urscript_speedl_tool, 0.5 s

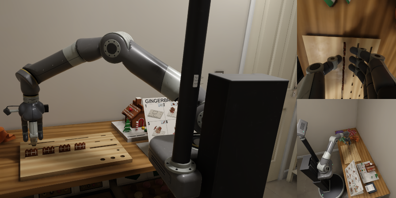R -465 492 1018, -3 100 9, -44 -9 89, 20, tips 0 -25 175, 30 18 178, 0 18 178, -30 18 178. Base. Camera 594, 2 26 96, 100 -7 0

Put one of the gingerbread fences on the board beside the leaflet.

speedl(in_tool([0.019, -0.006, 0.022, 0.00, 0.00, 0.00]), a=5)
rq_move(225)
set_thumb([0.000, -0.001, -0.002])
set_index([0.000, 0.000, 0.001])
set_middle([0.000, 0.002, 0.000])
set_ring([0.000, 0.001, -0.001])
set_base([0.000, 0.000, 0.000])
